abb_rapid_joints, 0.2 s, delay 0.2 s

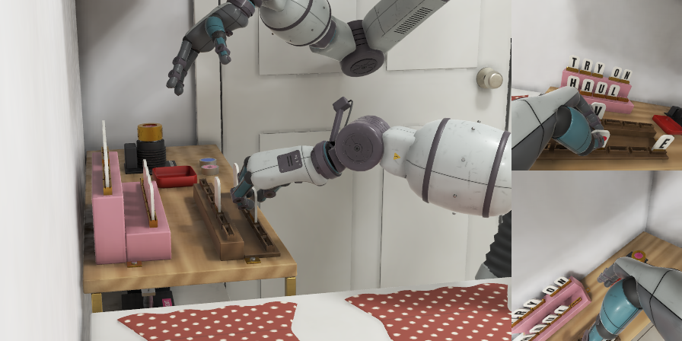R joints 44 44 -29 120 44 -81 107, 676 -154 261, 20 73 -65, 70 -57 -43, 119, tips 21 -14 152, 30 130 154, 6 130 155. L joints 12 35 -20 116 32 -38 58, 598 118 68, 21 -72 -67, -98 -21 -8, 2, tips 22 -47 153, 30 -68 154, 6 -70 154. Torso joints 538. Base. Camera 791 1537 482, -13 -96 -25, -99 14 -1
T_ROB_R: MoveAbsJ [44.3,43.5,-28.6,120.4,44.1,-81.2,107.2], vmax, fine, tool0;
T_ROB_R: g_MoveTo 119.0;
T_ROB_R: Set_thumb [21.3,-13.6,151.9];
T_ROB_R: Set_index [29.9,129.6,153.6];
T_ROB_R: Set_middle [5.7,130.3,154.5];
T_ROB_L: MoveAbsJ [11.8,35.0,-20.1,116.4,32.1,-38.0,57.9], vmax, fine, tool0;
T_ROB_L: g_MoveTo 2.3;
T_ROB_L: Set_thumb [21.7,-46.6,153.3];
T_ROB_L: Set_index [29.9,-68.4,154.3];
T_ROB_L: Set_middle [5.6,-70.0,154.5];
Set_torso [538.2];
Set_base [0.0,0.0,0.0];

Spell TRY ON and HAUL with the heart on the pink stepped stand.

T_ROB_R: Set_thumb [21.2,-13.5,151.9];
T_ROB_R: Set_index [30.0,129.5,153.6];
T_ROB_L: MoveAbsJ [12.0,35.2,-19.7,117.3,32.2,-39.1,58.3], vmax, fine, tool0;
T_ROB_L: g_MoveTo 0.0;
T_ROB_L: Set_thumb [22.7,-61.6,148.3];
T_ROB_L: Set_index [29.9,-59.4,151.3];
T_ROB_L: Set_middle [5.6,-66.0,152.5];
